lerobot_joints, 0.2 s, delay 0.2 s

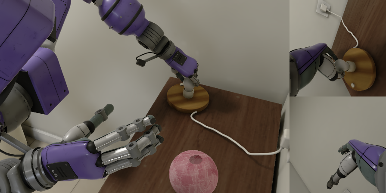R joints 92 21 -31 142 8 -69 118, 464 15 402, 39 91 16, 82 -42 39, 96, tips 15 -12 123, 21 106 124, 4 106 125, -13 107 122. L joints 43 133 -44 112 77 -7 10, 429 562 87, 14 50 -86, -96 26 -1, 21, tips 20 -25 123, 16 -77 126, 7 -45 63, -10 -43 56. Torso joints 301. Camera 624 -293 730, -30 71 -64, 92 39 1
{"right_j1.pos": 91.8, "right_j2.pos": 20.8, "right_j3.pos": -31.4, "right_j4.pos": 142.1, "right_j5.pos": 8.4, "right_j6.pos": -69.1, "right_j7.pos": 118.2, "right_grip.pos": 100, "right_thumb_x.pos": 14.9, "right_thumb_y.pos": -12.0, "right_thumb_z.pos": 123.1, "right_index_x.pos": 21.1, "right_index_y.pos": 105.6, "right_index_z.pos": 124.2, "right_middle_x.pos": 3.9, "right_middle_y.pos": 106.3, "right_middle_z.pos": 125.3, "right_ring_x.pos": -12.6, "right_ring_y.pos": 106.7, "right_ring_z.pos": 121.6, "left_j1.pos": 42.9, "left_j2.pos": 133.2, "left_j3.pos": -44.2, "left_j4.pos": 112.4, "left_j5.pos": 77.1, "left_j6.pos": -6.5, "left_j7.pos": 10.2, "left_grip.pos": 22, "left_thumb_x.pos": 20.3, "left_thumb_y.pos": -24.7, "left_thumb_z.pos": 123.0, "left_index_x.pos": 16.2, "left_index_y.pos": -77.0, "left_index_z.pos": 126.0, "left_middle_x.pos": 6.5, "left_middle_y.pos": -44.7, "left_middle_z.pos": 62.6, "left_ring_x.pos": -10.1, "left_ring_y.pos": -43.3, "left_ring_z.pos": 55.8, "t1.pos": 300.8}

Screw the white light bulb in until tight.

{"right_j1.pos": 91.9, "right_j2.pos": 20.7, "right_j3.pos": -31.4, "right_j4.pos": 142.1, "right_j5.pos": 8.4, "right_j6.pos": -69.2, "right_j7.pos": 118.2, "right_grip.pos": 100, "right_thumb_x.pos": 14.9, "right_thumb_y.pos": -12.0, "right_thumb_z.pos": 123.1, "right_index_x.pos": 21.1, "right_index_y.pos": 105.6, "right_index_z.pos": 124.3, "right_middle_x.pos": 3.9, "right_middle_y.pos": 106.3, "right_middle_z.pos": 125.3, "right_ring_x.pos": -12.6, "right_ring_y.pos": 106.7, "right_ring_z.pos": 121.6, "left_j1.pos": 43.7, "left_j2.pos": 132.8, "left_j3.pos": -43.8, "left_j4.pos": 112.2, "left_j5.pos": 80.9, "left_j6.pos": -8.3, "left_j7.pos": 6.4, "left_grip.pos": 26, "left_thumb_x.pos": 23.9, "left_thumb_y.pos": -22.3, "left_thumb_z.pos": 122.4, "left_index_x.pos": 18.2, "left_index_y.pos": -80.9, "left_index_z.pos": 126.1, "left_middle_x.pos": 6.6, "left_middle_y.pos": -44.7, "left_middle_z.pos": 62.5, "left_ring_x.pos": -10.1, "left_ring_y.pos": -43.3, "left_ring_z.pos": 55.8, "t1.pos": 300.4}
